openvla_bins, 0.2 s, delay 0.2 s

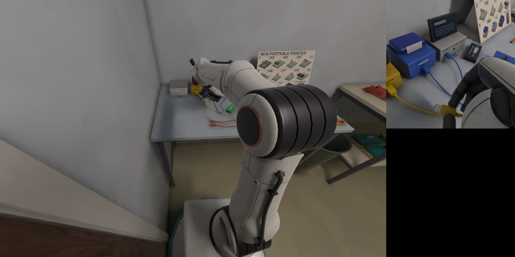R 80 -196 818, -28 38 88, 87 -29 40, 1, tips 24 50 155, 25 83 157, 9 62 106, -14 57 94, -30 55 85. Base. Camera 562, 0 -68 -73

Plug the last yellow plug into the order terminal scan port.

163 122 121 128 138 138 1 128 128 128 128 128 128 128 128 128 128 128 128 128 128 128 128 128 128
